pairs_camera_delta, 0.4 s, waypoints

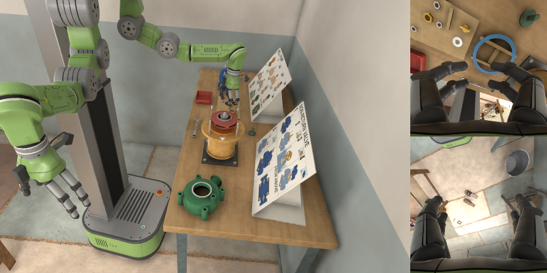R -354 143 649, -5 78 62, 92 28 -28, 126, tips 18 -74 147, 18 74 147, -18 74 147, -18 -74 147. L 112 -172 1369, -12 79 60, 33 60 -73, 36, tips 19 26 132, 18 -26 130, -18 -26 131, -18 25 130. Base. Camera 836, 5 -78 -62

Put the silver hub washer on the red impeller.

R: position x=+1 y=-1 z=+0 index index_x=+0 index_y=+0 index_z=+0 middle middle_x=+0 middle_y=+0 middle_z=+0 ring ring_x=+0 ring_y=+0 ring_z=+0 | L: position x=-15 y=+25 z=+103 rotation rx=-0.5 ry=+7.3 rz=+5.5 grip=+1 thumb thumb_x=+0 thumb_y=+0 thumb_z=-1 index index_x=+0 index_y=-1 index_z=+0 middle middle_x=+0 middle_y=-1 middle_z=+0 ring ring_x=+0 ring_y=+1 ring_z=+0
